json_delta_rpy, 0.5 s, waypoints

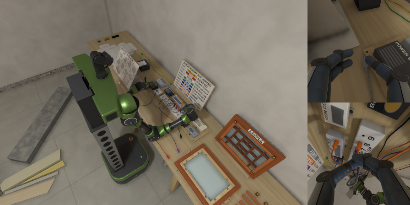R 588 -194 130, -2 61 -79, -91 -34 -24, 0, tips 0 -8 144, 12 -4 142, -12 12 146. L 483 310 72, 26 73 -63, 90 -42 -11, 22, tips 0 21 145, 12 -19 147, -12 -19 147. Base. Camera -102 -810 1360, 33 52 -79, 85 -53 0

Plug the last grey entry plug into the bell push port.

{"right": {"position": {"x": 4.8, "y": 3.9, "z": -38.4}, "rotation": {"roll": 1.9, "pitch": 2.1, "yaw": -1.9}, "thumb": {"thumb_x": 0.0, "thumb_y": 5.9, "thumb_z": -1.9}, "index": {"index_x": 0.0, "index_y": 1.1, "index_z": 1.0}, "middle": {"middle_x": 0.0, "middle_y": -15.0, "middle_z": -6.0}}, "left": {"position": {"x": -0.1, "y": 0.1, "z": 0.0}, "thumb": {"thumb_x": 0.0, "thumb_y": 0.6, "thumb_z": 0.5}, "index": {"index_x": 0.0, "index_y": 0.4, "index_z": 0.0}, "middle": {"middle_x": 0.0, "middle_y": -0.2, "middle_z": 0.0}}}
